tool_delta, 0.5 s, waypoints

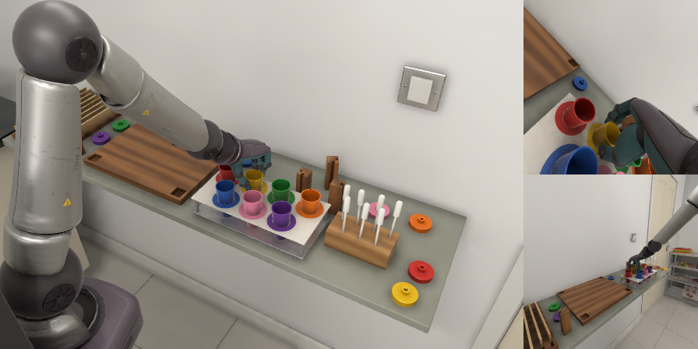R -23 680 826, 24 97 4, 48 -15 86, 35, tips 15 18 124, 24 68 125, 6 69 125, -10 43 56, -22 42 51. Base. Camera 762, 0 63 78, 100 1 0

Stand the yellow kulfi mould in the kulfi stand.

R500500499500500500532t500484499i500520500m500520499r500498506l501498505 B500500500
